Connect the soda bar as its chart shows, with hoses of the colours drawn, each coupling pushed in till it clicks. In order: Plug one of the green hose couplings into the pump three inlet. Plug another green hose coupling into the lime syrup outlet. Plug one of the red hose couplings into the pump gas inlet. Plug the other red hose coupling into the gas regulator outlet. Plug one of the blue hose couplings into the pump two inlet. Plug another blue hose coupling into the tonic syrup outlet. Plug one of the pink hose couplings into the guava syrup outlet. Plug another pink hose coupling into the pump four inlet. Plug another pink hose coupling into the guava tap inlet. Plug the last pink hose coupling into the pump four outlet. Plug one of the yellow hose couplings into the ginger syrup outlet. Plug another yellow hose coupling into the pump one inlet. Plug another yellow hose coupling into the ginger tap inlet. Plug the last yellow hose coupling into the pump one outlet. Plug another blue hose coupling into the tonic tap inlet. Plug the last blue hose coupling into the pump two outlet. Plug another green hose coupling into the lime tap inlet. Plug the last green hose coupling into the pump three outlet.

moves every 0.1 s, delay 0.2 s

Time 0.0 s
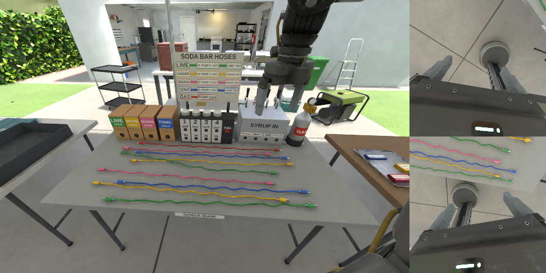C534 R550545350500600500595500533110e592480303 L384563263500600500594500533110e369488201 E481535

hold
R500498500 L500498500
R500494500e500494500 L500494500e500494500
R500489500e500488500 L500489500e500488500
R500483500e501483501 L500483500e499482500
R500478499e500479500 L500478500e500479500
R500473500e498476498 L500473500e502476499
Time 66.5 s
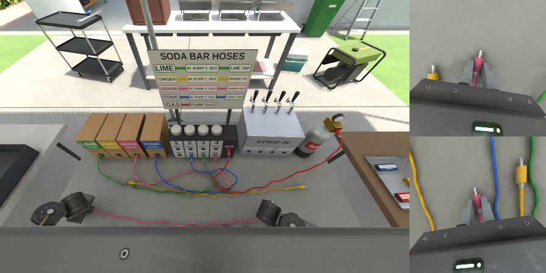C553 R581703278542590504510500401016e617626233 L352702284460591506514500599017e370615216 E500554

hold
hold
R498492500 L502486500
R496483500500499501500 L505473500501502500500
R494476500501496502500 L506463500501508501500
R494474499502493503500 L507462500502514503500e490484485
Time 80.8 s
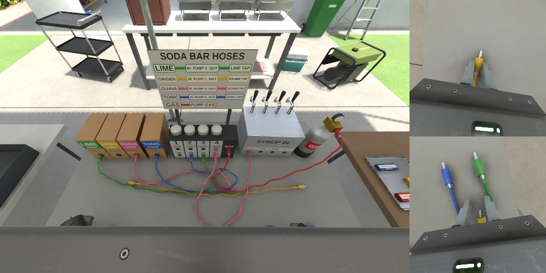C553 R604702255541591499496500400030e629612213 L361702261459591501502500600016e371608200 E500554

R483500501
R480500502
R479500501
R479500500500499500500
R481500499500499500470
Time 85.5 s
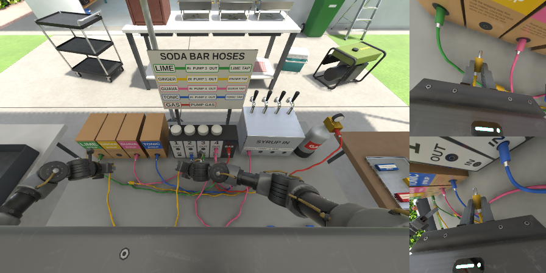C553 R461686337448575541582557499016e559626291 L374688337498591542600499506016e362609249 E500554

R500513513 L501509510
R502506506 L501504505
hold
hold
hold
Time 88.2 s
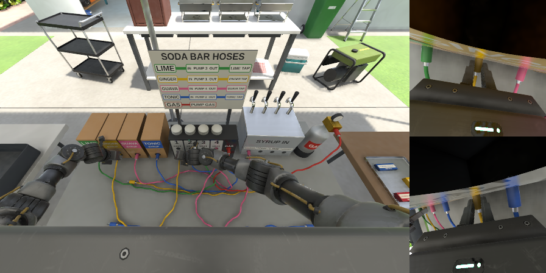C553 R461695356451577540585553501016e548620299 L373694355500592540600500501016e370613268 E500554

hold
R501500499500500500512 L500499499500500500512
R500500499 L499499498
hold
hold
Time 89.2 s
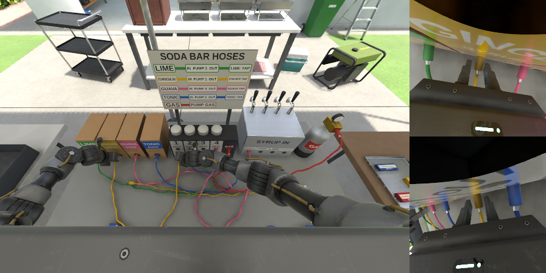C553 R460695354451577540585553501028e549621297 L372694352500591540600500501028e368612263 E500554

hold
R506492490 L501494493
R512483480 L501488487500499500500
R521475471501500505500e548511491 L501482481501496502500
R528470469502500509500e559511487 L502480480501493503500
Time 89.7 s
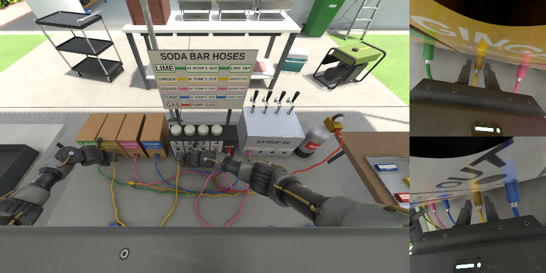C554 R462693351451578540585553501028e551622296 L372692350500591540600500501028e368612262 E500554

R537471472502500512500e565509482 L504483480502491504500
R541473480502501513500e564505479 L505487482503490506500
R546475486502504511500e560501478 L508491484505491506500
R549477489501508507500e554499477 L509493486505491506500
R552478490501511504500e550496476 L510495487506490505500
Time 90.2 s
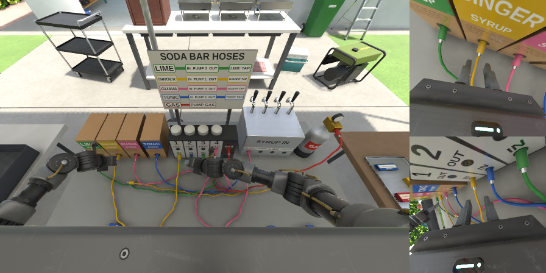C553 R481678338440566544574567501028e585626287 L374684340486589544598507517028e363611249 E500554

R553480490500512502500 L512497488506490504500
R555484490500512500500 L512499490505489502500
R557488490500512498500 L511500492504488500500
R557493490499512496500e537488476 L509500494503488498500
R558496490498513494500e535486478 L509501494503488497500
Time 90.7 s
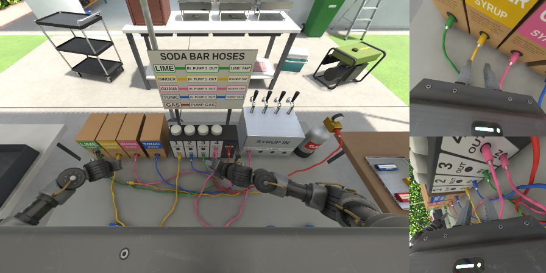C553 R506669333447565554572569488028e605624277 L379682335473584547594511534028e365614243 E500554

R558498489498513493500e532486478 L509501495502488497500
R558498489498513492500 L508501495502488498500
R559499489497513492500 L508501495502488497500
R560499489497514491500 L508501495501488497500
R560499489497514491500 L508502495500488497500
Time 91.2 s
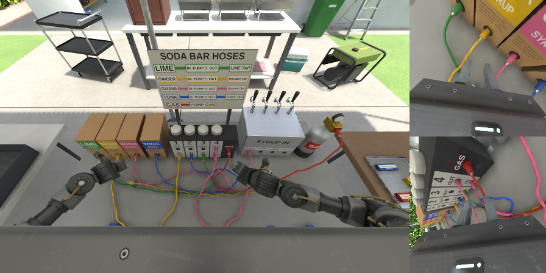C553 R535667327467572562574560470028e623617265 L384682332467583544584505554028e370619240 E500554

R559499489496514491500e522481483 L507502495500489497500
R559499489496514490500e521479487 L507502495500489497500
R561499489496515489500e519480488 L507502496500488497500
R561499489496515490500 L506501496499487497500
R559499491496515490500 L506502495499488497500
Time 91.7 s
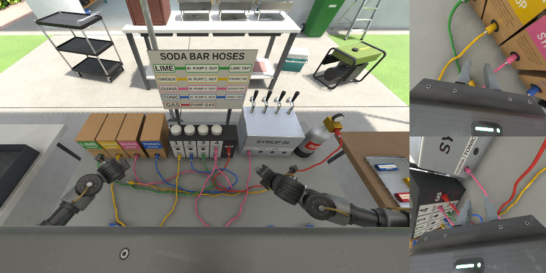C553 R569666321498579561572543446028e638605254 L388684330463585537570499571028e378625239 E500554

R547500494496513492500e515478498 L506502496499491498500
R533500497497510495500e511482501 L504501497499493499500
R527499499498508496500e506492496 L502501498500495499500
R523501498498507497500e498507487 L502501498500495499500
R522501497498508497500e489524480 L503501498499495499500
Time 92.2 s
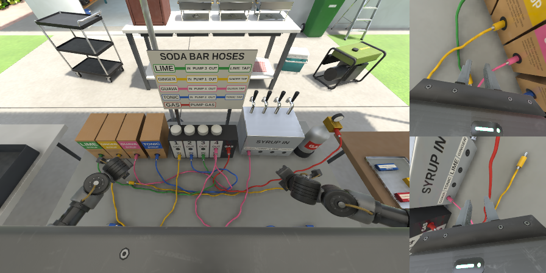C554 R591666318519581555564532430028e644596251 L390684328461587530558498582028e384629239 E500554

R524501498498508497500e476538474 L503501498499494499500
R525502499498508497500e465548471 L503501497500495499500
R526503498498509497500e456552473 L503501497500495499500
R525503498498510497500e447553478 L503502497499494499500
R531507498497513497500e433555482 L504503497499492498500
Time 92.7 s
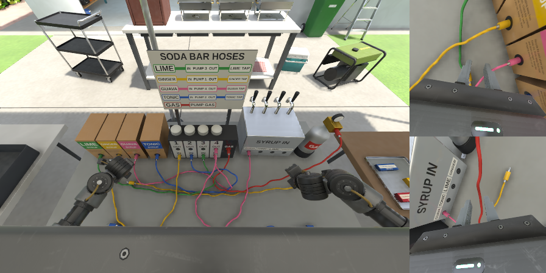C553 R602666318529582550556528422028e636609242 L392685327460588526551497586028e386630240 E500554

R536514497494516498500e433548489 L506503495499490498500
R534521496491517499500e438537499 L507504493498488498500
R527525497490517501500e451525508 L508504492498488499500
R520528497488516502500e464518515 L508506492498487499500
R515529497487515503500e479509518 L508507492498488499500
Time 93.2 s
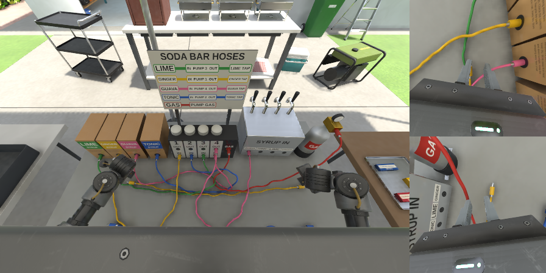C553 R620673317541586530532517407028e603634235 L395687324459590516533498594028e392633242 E500554

R512530497489513503500e500500517 L507507492499489499500
R511532497491511502500e517493514 L507506492499491500500
R510528496493507501500 L506504493499493500500
R506522497496504500500 L504502495500495500500
R503510500499502500500 L502501497
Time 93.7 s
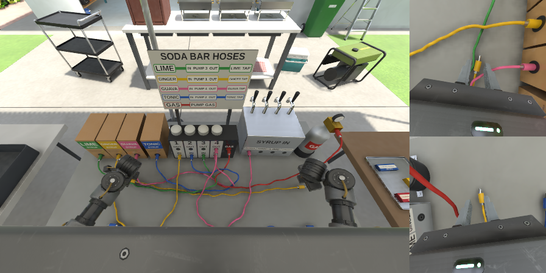C554 R627686315542590507512502401028e601635242 L398690320458591507517500599028e394634243 E500554

hold
hold
hold
hold
R500510501500500501500 L489502506500502500485
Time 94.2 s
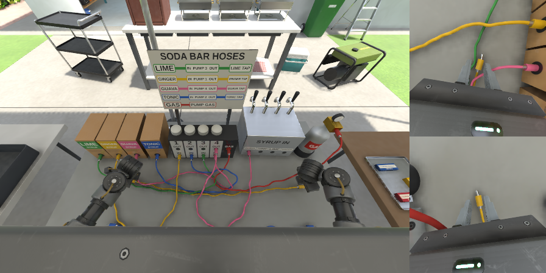C553 R628690314543590504510500400028e607633243 L399690319458591506514500599028e395634243 E500554

R499520501 L477504513499504500500
R499523501500500501500 L471505516499505500500
R499522500 L473506515500505499500
R499518499 L483509510
R500514499 L493513504
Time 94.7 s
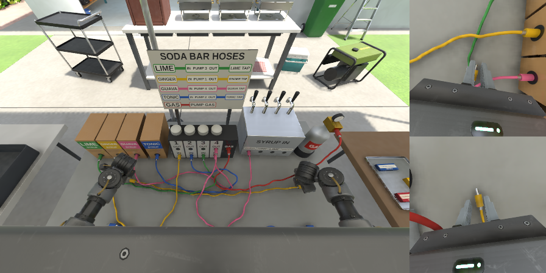C554 R627699315542591504510500400028e614628244 L389692325459591508520501598013e395634245 E500554

R500509500 L500517500
R500505500 L500519500
L500517500
R501501500499500500472 L500512500500500500517
L500506497
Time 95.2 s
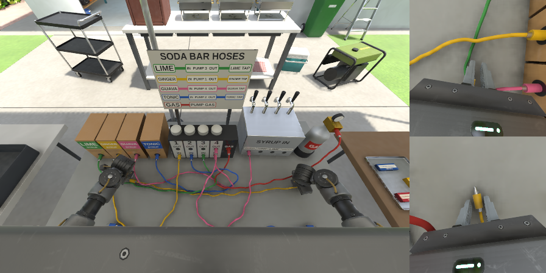C553 R627703315541591504510500400028e617626245 L387700326459591508521500598013e394634246 E500554

L500501495
L500500495
hold
R500501499500500500500
hold
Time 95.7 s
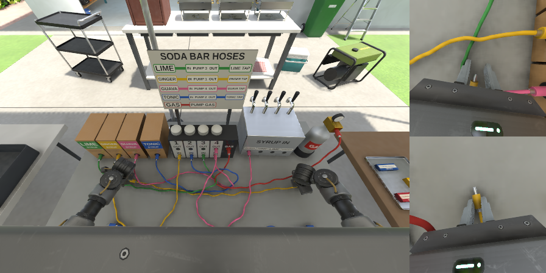C553 R627703315541591504510500400016e617626246 L387702324459591508521500598030e394634246 E500554

L500499500
L500499500
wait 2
L502500500
L508500498
L516500497
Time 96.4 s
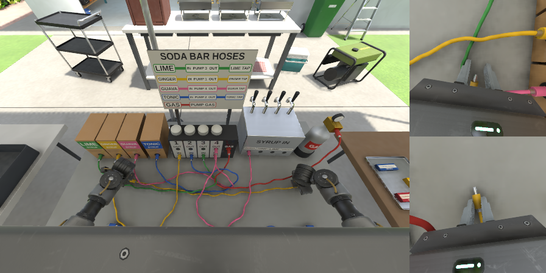C553 R627703315541591504510500400016e617626245 L387702324459591508521500598030e394634246 E500554

L520500496
L521500496
L521499495
L520500495500500500470
L513501497
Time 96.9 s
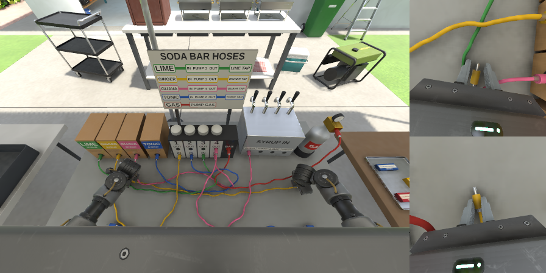C553 R627703315541591504510500400016e617626245 L394702323459591508521500598030e394634246 E500554

L505502499
hold
hold
hold
hold
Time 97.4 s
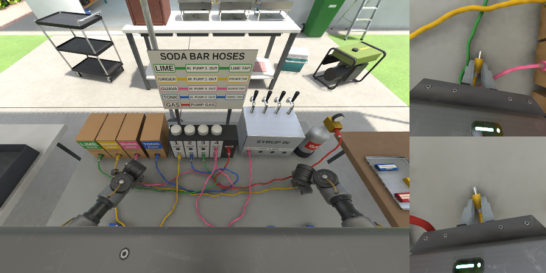C553 R627703315541591504510500400016e617626245 L399702322459591508520500598016e395634247 E500554

hold
R501492490500499500500 L499495492
R502484480500497500500 L497488484500501500500
R503476475500491498500e505497471 L495481478501505501500
R503472479500485496500e514490473 L495478478501509501500
R503473487500482495500e521483479 L496477484501512501500
R502476494501481495500e527477485 L498477492501513502500
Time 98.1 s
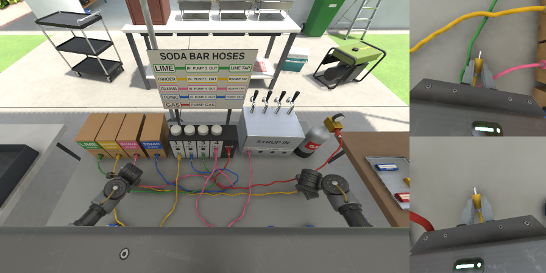C553 R628694307543590510522500402016e619625235 L398696314459590512527499596016e389632238 E500554

R502478499501480495500e534470491 L502479499501513502500
R502479501501480496500e536465496 L506482502502513501500
R501478500500480495500e536461500 L511485504502514500500
R500477500500481495500e533460503 L516488506502514500500
R498475500499480496500e529463503 L522491509501514500500e501500506
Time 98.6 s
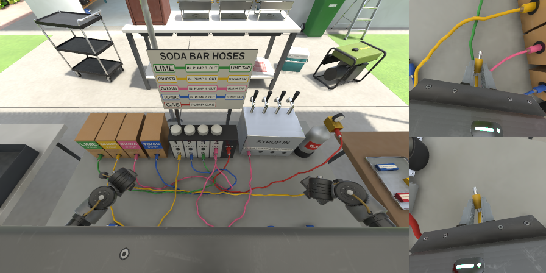C554 R628684305544587524550499413016e631614230 L399686312461589523547497588016e383628232 E500554

R496474501498480496500e524466503 L527492511500514499500e508506507
R492475501498480497500e519471503 L530492512500514498500e513509506
R487477500498480498500 L531491511500514498500e513508507
R480481500498480500500 L530492510500514499500e511507509
R473485500497480502500 L530492510500515500500e512507509
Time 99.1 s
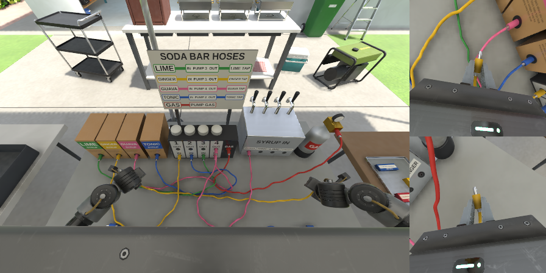C554 R625672305539584537576493435016e645597231 L412682317470590533567496574016e384629235 E500554

R465491500497480504500 L529492511500514500500
R459495501497481506500 L529492511500514500500
R454499501498482508500 L530492510500514500500
R452500503498482509500 L530491509501514500500
R453501512500482508500 L530492509501514500500
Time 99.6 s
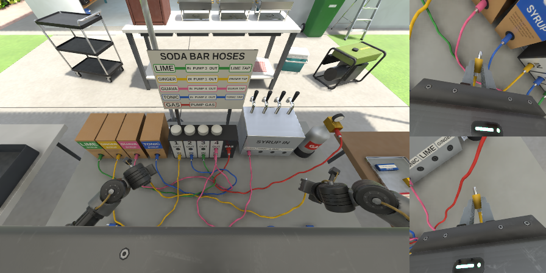C554 R606666305517588544595497468016e647593234 L428677323480589540585496553016e392633241 E500554

R458501525502483507500 L529492510501514500500
R472503540503487505500 L530492511500514501500
R490505551504490502500 L530491511501513501500
R509512552503493497500 L532492511501514501500
R524518546502494494500 L532492511501514502500
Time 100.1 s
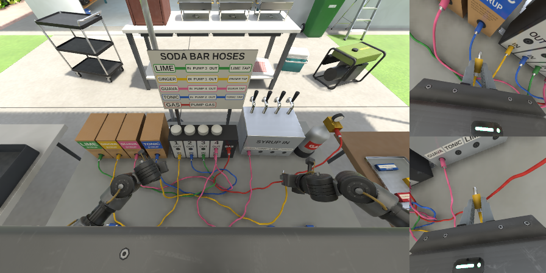C553 R589667318497588548599507493016e642602240 L442673328488589545595496532016e398636246 E500554

R536524533499496491500 L532493512500512504500
R544528522497499490500 L529495514499510506500
R544532520495504490500 L525502518496509508500
R539534522495507491500 L519509520495508509500
R527533523496505492500 L512514521495507507500
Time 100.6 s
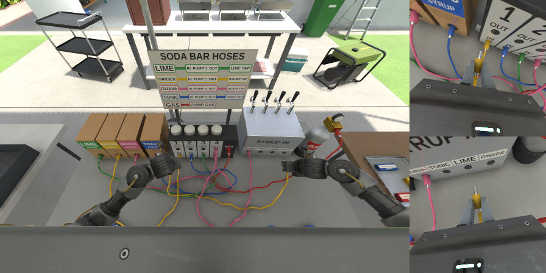C553 R604679336504588547600495500016e636608249 L458670335492588547599504511016e407637257 E500554

R516529523498501495500 L505516520497506505500
R507521518 L501514514
R503513512 L500509509
R501506506500500499500 L500504504
hold
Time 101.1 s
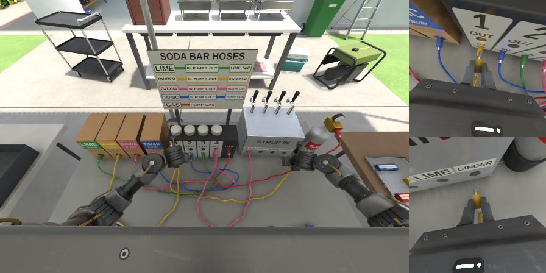C554 R614693348514590542599486496016e628615259 L462677344487590542599514501016e414635270 E500554

R501501500
hold
hold
hold
hold
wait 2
